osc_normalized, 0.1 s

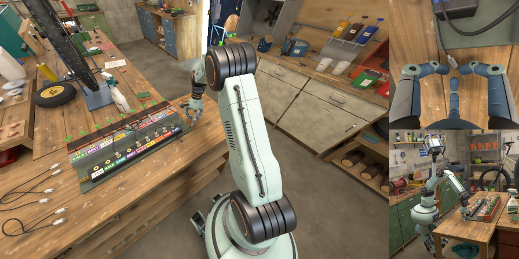R 481 -157 919, -11 23 -97, 81 -54 -22, 21, tips 0 -19 132, 16 9 133, -15 9 132. Base. Camera 34 165 1510, 50 -37 -78, -60 -80 0

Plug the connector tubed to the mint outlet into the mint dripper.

[-0.007, 0.019, -0.068, 0.000, 0.000, 0.000, 0.70, 0.000, 0.000, 0.000, 0.000, 0.000, 0.000, 0.000, 0.000, 0.000, 0.000, 0.000, 0.000]
